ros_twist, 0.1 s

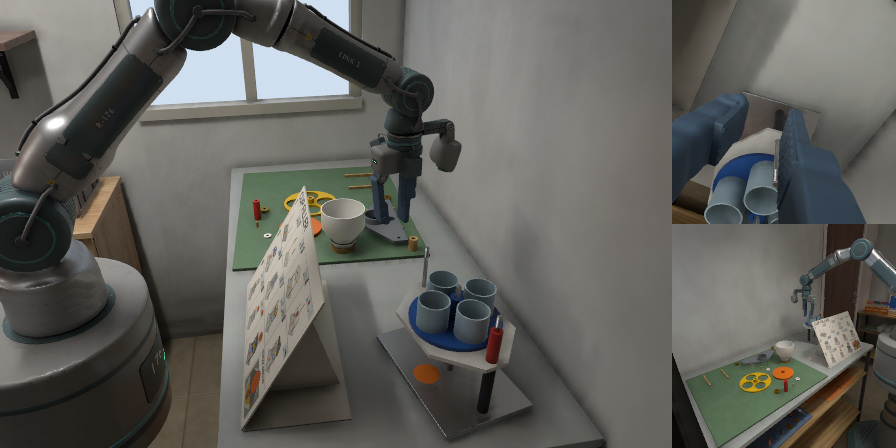R 657 124 257, 1 0 -100, 97 23 1, 30. Base. Camera 406 -735 733, 12 86 -49, 99 -15 -1

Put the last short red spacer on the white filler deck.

twist: {linear: {x: -0.125, y: 0.265, z: -0.025}, angular: {x: 0.00, y: 0.00, z: 0.00}}
gripper: {position: 0.030}
cmd_vel: {linear: {x: 0.000, y: 0.000}, angular: {z: 0.00}}
